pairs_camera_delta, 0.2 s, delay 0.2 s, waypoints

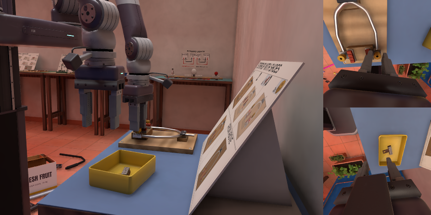R -133 31 609, -3 98 18, 98 6 -19, 54. L -71 53 830, -3 98 18, -45 15 -88, 28. Base. Camera 267, 3 -98 -18

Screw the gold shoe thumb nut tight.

R: position x=+0 y=+0 z=+0 rotation rx=-0.1 ry=+0.3 rz=+0.0 | L: position x=+0 y=-2 z=+0 rotation rx=+1.7 ry=-52.4 rz=-9.4 | base forward=+1 left=+0 turn_left=+0.0
